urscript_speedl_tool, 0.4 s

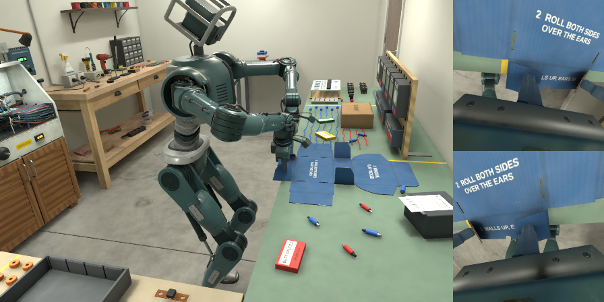R 177 566 1150, 7 96 26, -26 27 -93, 0. L 225 566 1301, -8 96 -26, -27 -27 -92, 0. Base. Camera 607, -3 39 92, 100 8 0

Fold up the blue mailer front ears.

speedl(in_tool([0.000, -0.008, 0.043, -0.02, 0.01, 0.00]), a=5) # right
rq_move(255) # right
speedl(in_tool([-0.001, 0.007, 0.042, 0.01, -0.01, 0.00]), a=5) # left
rq_move(255) # left
set_base([0.000, 0.000, 0.000])
